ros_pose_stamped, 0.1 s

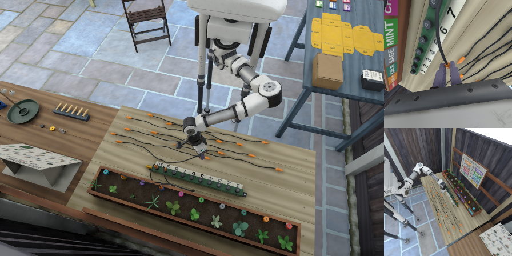R 713 10 106, 16 29 -95, -66 -69 -32, 11. Base. Camera 1146 114 1151, -48 -16 -86, -29 96 -2
pose: {position: {x: 0.7127, y: 0.0098, z: 0.1061}, orientation: {x: -0.918, y: 0.361, z: -0.021, w: 0.164}}
gripper: {position: 0.0112}
base: {forward: 0.0000, left: 0.0000, turn_left: 0.000}

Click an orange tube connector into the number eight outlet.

pose: {position: {x: 0.7186, y: -0.0128, z: 0.1112}, orientation: {x: -0.938, y: 0.311, z: -0.075, w: 0.137}}
gripper: {position: 0.0001}
base: {forward: 0.0001, left: 0.0001, turn_left: 0.000}
